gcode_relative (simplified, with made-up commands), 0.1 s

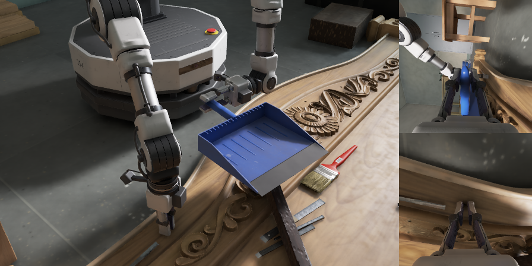R 658 -394 67, 0 0 -100, -48 88 0, 9. L 484 -129 218, -1 -100 1, -5 -1 -100, 21. Camera 1189 -720 777, -63 51 -58, 63 78 -1

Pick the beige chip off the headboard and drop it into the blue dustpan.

T1 G91 G1 X0.2 Y0.4 Z11.8 A0.0 B0.0 C0.0 S8.8
T2 G91 G1 X0.0 Y-0.1 Z0.0 A0.0 B0.0 C0.0 S0.0
